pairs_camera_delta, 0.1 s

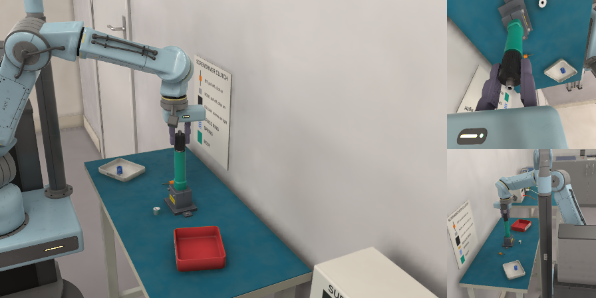R -126 -24 1182, -3 91 41, -96 9 -27, 27. Base. Camera 669, 3 -91 -41

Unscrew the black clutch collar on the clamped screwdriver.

position x=+2 y=-1 z=-7 rotation rx=+1.7 ry=-22.2 rz=-9.4 grip=-27 | base forward=+0 left=+0 turn_left=+0.0
